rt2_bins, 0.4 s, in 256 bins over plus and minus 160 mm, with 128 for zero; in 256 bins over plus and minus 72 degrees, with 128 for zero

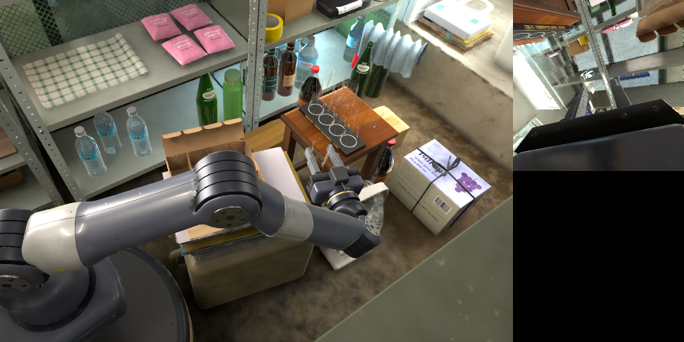R 674 -126 593, 44 90 1, -90 44 4, 44. Base. Camera 149 -454 1298, 42 43 -80, 75 -65 5

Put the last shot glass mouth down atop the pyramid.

0 167 162 153 161 176 116 165 128 128 128
